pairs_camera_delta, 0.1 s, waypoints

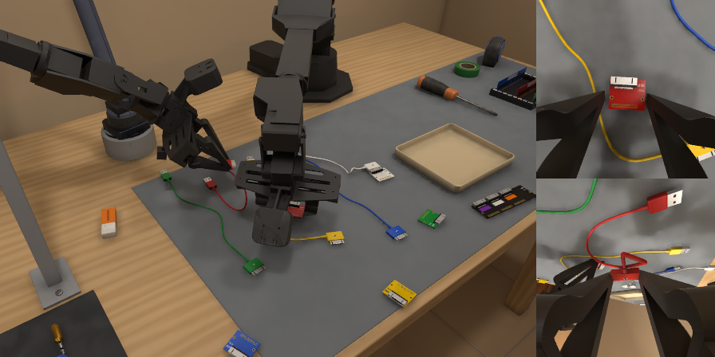R -71 -30 736, 69 49 54, -21 -57 79, 25. L 38 51 732, 10 52 85, 97 14 -20, 41. Camera 498, -1 -79 -61

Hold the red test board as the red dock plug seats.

R: position x=+0 y=+0 z=+0 rotation rx=-0.4 ry=-0.1 rz=-0.1 grip=-9 | L: position x=-3 y=+0 z=+0 rotation rx=+0.1 ry=-0.1 rz=+0.2 grip=-17
